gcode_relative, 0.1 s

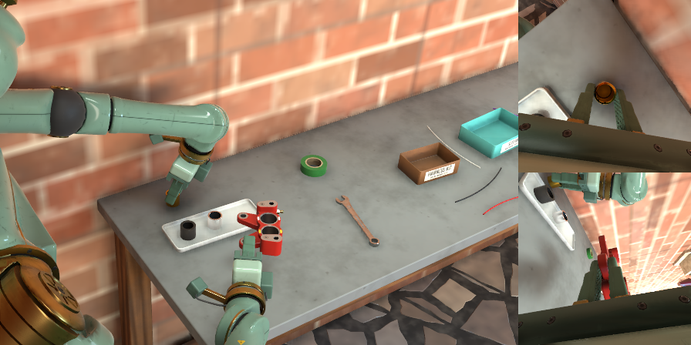R 533 29 126, 58 81 0, 0 0 100, 12. L 548 338 30, -22 27 -94, 77 63 0, 29. Camera -76 -835 1071, 47 65 -59, 83 -55 6

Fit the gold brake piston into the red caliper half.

T1 G91 G1 X0.0 Y0.0 Z0.0 A0.0 B0.0 C0.0 S0.3
T2 G91 G1 X0.4 Y-2.5 Z15.0 A-0.2 B-0.4 C-0.5 S19.2
